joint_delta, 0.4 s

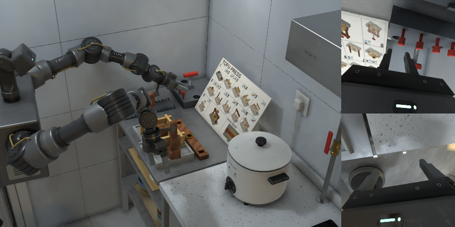R joints 126 17 -131 103 -73 17 151, 547 -266 136, 11 -31 -94, 23 -92 33, 110. L joints 100 25 -122 61 -27 -17 -49, 858 306 112, 83 3 -55, -4 100 0, 34. Torso joints 649. Base. Camera 150 -1564 1316, 27 78 -56, 95 -32 0

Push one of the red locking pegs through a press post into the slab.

R500499500499500501500500 L495501497497511496496500 B500500500
